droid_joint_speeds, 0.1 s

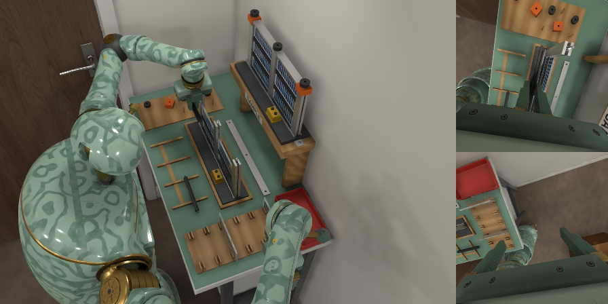R joints 141 54 -111 114 -102 112 -161, 438 -257 268, 1 0 -100, 0 -100 0, 110. L joints 121 74 -94 124 -133 136 92, 395 361 221, -1 15 -99, 100 4 0, 11. Torso joints 260. Base. Camera 176 -625 1259, 20 58 -79, 95 -32 1

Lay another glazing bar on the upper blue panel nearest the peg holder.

[-0.02, 0.01, 0.00, 0.02, 0.00, -0.02, 0.02, 0.00, 0.06, -0.33, -0.17, -0.59, 0.01, -0.15, -0.19, 0.93, 0.007, 0.000, 0.000, 0.00]
